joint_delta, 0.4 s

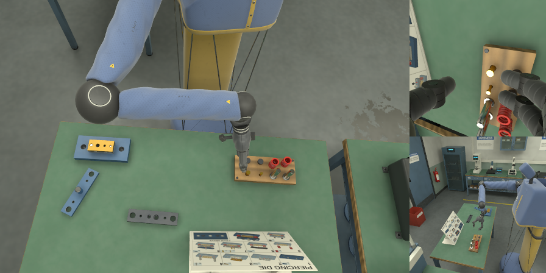R joints 82 30 -106 122 -67 -38 8, 651 -21 173, 38 14 -92, -91 22 -34, 59, tips 0 -41 176, 15 40 178, -15 40 178. Torso joints 934. Base. Camera 1015 -320 1323, -39 13 -91, 15 99 7

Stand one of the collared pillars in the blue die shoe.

R500360556309413717494501t500500500i500500500m500500500 B500500500
